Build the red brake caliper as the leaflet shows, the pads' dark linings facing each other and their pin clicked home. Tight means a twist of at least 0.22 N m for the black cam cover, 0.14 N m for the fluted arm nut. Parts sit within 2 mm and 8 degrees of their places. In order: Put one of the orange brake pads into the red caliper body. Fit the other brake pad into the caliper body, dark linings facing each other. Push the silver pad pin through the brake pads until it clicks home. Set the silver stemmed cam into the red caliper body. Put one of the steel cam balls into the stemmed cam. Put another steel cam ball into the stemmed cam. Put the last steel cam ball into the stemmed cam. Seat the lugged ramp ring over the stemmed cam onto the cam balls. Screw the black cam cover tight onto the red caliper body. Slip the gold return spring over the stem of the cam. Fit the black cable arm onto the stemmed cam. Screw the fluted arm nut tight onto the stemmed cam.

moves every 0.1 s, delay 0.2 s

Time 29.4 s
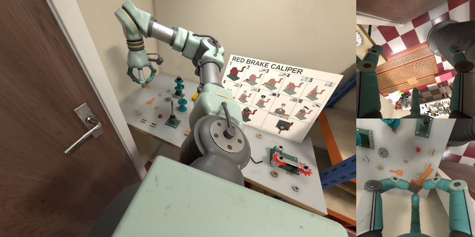C546 R463580381500600499427500432030t500477632i520511632m481510633e530545371 L398565174500600500537500593142t500582647i571459647m429459647e436508112 E432546

B434517469
B432518468
B433519469
B438518471
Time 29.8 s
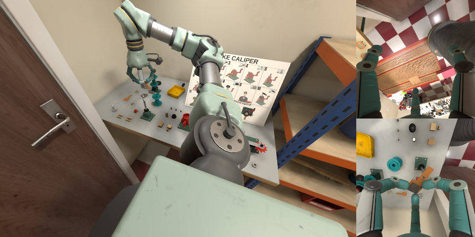C546 R461580381500600499427499432030t500477632i520511632m481510633e525545371 L396565174499600500537501593142t500582647i571459647m429459647e432507113 E432546

B444516474
B452514476
B462512480
B474508487
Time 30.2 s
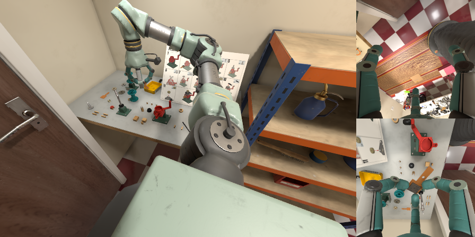C546 R460580379500600499427500432030t500477632i520511632m481510633e521545371 L396565172500600500537501593142t500582647i571459647m429459647e431508111 E432546

B487503494
hold
hold
hold
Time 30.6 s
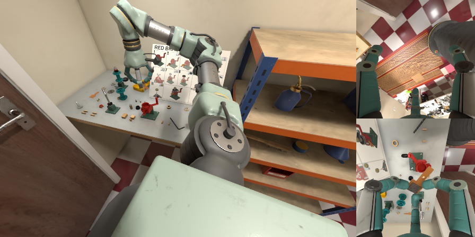C546 R460579379500600500427500432030t500477632i520511632m481510633e523545370 L395565172499600500537500593142t500582647i571459647m429459647e431510111 E432546

hold
hold
hold
hold
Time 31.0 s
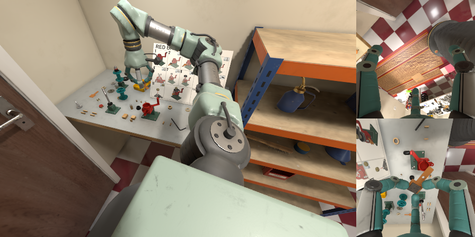C546 R461580378500600500427500432030t500477632i520511632m481510633e525545368 L396565171500600500537500593142t500582647i571459647m429459647e433510108 E432546

hold
hold
hold
hold
